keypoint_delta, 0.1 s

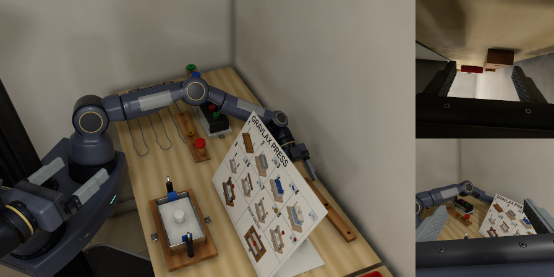R -263 496 477, 49 7 87, 86 -19 -47, 110. L 274 962 842, 33 50 -80, 92 1 39, 80. Base. Camera 993, -3 67 74, 100 5 0

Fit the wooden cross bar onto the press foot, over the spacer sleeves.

R500500500499500500499500500 L507510484500499501501500501 B500500500
